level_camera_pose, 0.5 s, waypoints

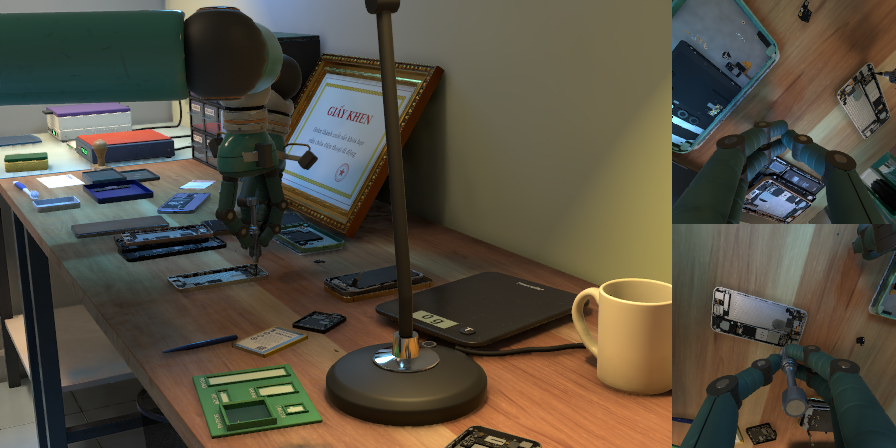R -124 328 1233, 1 100 0, 73 -1 69, 3, tips 0 -9 145, 12 10 146, -12 12 145. L -137 353 1381, -20 95 -23, -34 -29 -90, 0, tips 0 6 145, 12 -4 146, -12 -3 146. Base. Camera 391, -1 25 97, 100 2 0
R469582558501600500573499569003t500500500i500500500m500500500 L466588595480595477466471410000t500500500i500500500m500500500 B500500500

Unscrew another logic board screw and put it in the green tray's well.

R469581558501600500572500569000t500514493i500493497m500485494 L466588595480595477466471410001t500498499i500502499m500502500
